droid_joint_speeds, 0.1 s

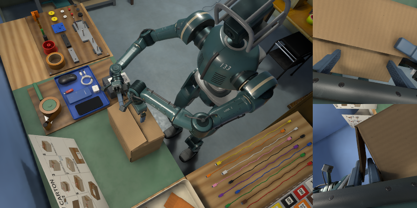R joints 29 43 -38 87 134 -46 18, 527 -129 212, 34 94 -9, -25 -1 -97, 14. L joints 86 -1 -90 69 87 -89 66, 480 -70 213, -1 0 -100, -6 -100 0, 110. Torso joints 470. Base. Camera 794 374 1268, -35 -35 -87, -82 56 11

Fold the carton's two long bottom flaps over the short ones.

[-0.25, 0.34, 0.26, 0.14, 0.20, -0.15, 0.05, 0.87, -0.02, -0.01, -0.01, -0.03, -0.01, 0.01, -0.02, 0.00, 0.000, 0.000, 0.000, 0.00]
